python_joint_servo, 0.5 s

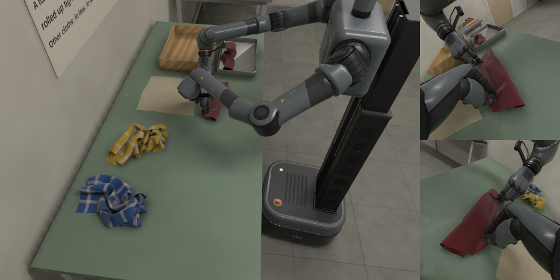R joints 51 33 -47 69 93 -78 -58, 585 -87 31, -17 -3 -99, -6 100 -2, 0, tips 16 37 125, 24 50 125, 6 48 125, -14 43 56. L joints 47 41 -50 81 96 -69 -49, 566 89 33, -16 -3 -99, -8 100 -2, 0, tips 16 -37 124, 24 -51 125, 6 -48 125, -14 -43 57. Torso joints 666. Base. Camera 302 1114 963, 16 -66 -73, -97 -24 1
right.servo_j([0.890, 0.570, -0.820, 1.203, 1.630, -1.357, -1.016])
right.gripper.move(0.000)
right.move_thumb(0.016, 0.037, 0.125)
right.move_index(0.024, 0.050, 0.125)
right.move_middle(0.006, 0.048, 0.125)
right.move_ring(-0.014, 0.043, 0.056)
left.servo_j([0.821, 0.714, -0.870, 1.422, 1.671, -1.197, -0.854])
left.gripper.move(0.000)
left.move_thumb(0.016, -0.037, 0.124)
left.move_index(0.024, -0.051, 0.125)
left.move_middle(0.006, -0.048, 0.125)
left.move_ring(-0.014, -0.043, 0.057)
torso.move(0.666)
base.move(0.000, 0.000, 0.000)

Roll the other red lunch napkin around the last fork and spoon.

right.servo_j([0.954, 0.516, -0.820, 1.070, 1.676, -1.456, -1.008])
right.move_thumb(0.019, 0.064, 0.114)
right.move_index(0.023, 0.035, 0.119)
right.move_middle(0.006, 0.036, 0.118)
right.move_ring(-0.013, 0.042, 0.057)
left.servo_j([0.864, 0.668, -0.854, 1.308, 1.747, -1.294, -0.861])
left.move_thumb(0.020, -0.064, 0.113)
left.move_index(0.023, -0.036, 0.119)
left.move_middle(0.006, -0.037, 0.118)
left.move_ring(-0.013, -0.043, 0.056)
